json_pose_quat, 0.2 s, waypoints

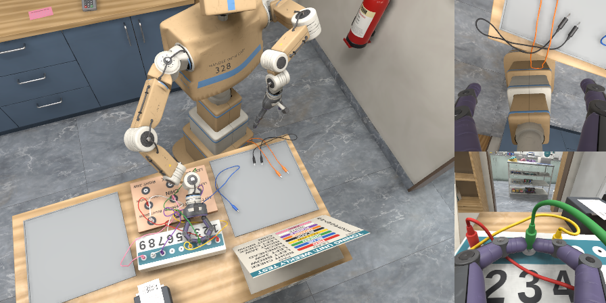R 558 -560 90, 84 -49 -23, -50 -87 5, 5, tips 0 -12 131, 0 10 131. L 347 -18 188, 0 0 -100, 0 -100 0, 126, tips 0 75 146, 0 -74 147. Base. Camera 806 -690 1310, -34 33 -88, 65 76 3
{"right": {"position": [0.558, -0.560, 0.090], "rotation": [0.177, 0.762, -0.188, 0.594], "gripper": 0.005, "thumb": [0.000, -0.012, 0.131], "index": [0.000, 0.010, 0.131]}, "left": {"position": [0.347, -0.018, 0.188], "rotation": [0.000, -1.000, 0.000, 0.000], "gripper": 0.126, "thumb": [0.000, 0.075, 0.146], "index": [0.000, -0.074, 0.147]}, "base": [0.000, 0.000, 0.000]}

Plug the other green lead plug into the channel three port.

{"right": {"position": [0.557, -0.560, 0.085], "gripper": 0.000, "thumb": [0.000, -0.004, 0.126], "index": [0.000, -0.002, 0.124]}}
